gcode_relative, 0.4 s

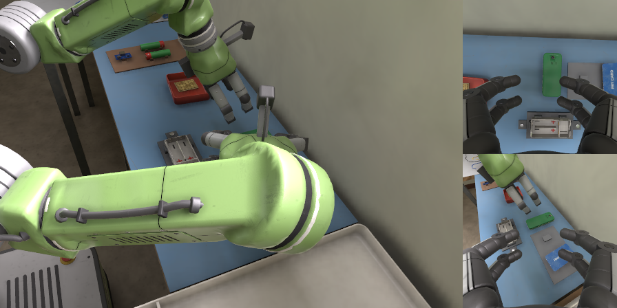R 532 -251 141, 35 74 -57, 91 -42 0, 59, tips 19 -38 139, 18 38 139, -18 37 139, -18 -38 139. L 575 -74 88, 38 -2 -92, 0 -100 2, 56, tips 18 36 136, 18 -36 136, -18 -36 136, -18 36 136. Base. Camera 332 -585 513, 32 63 -71, 92 -40 5

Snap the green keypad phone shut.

T1 G91 G1 X0.3 Y-0.1 Z-0.3 A0.0 B0.0 C0.0 S59.7
T2 G91 G1 X-12.8 Y15.2 Z20.6 A0.5 B-10.7 C-0.2 S55.7
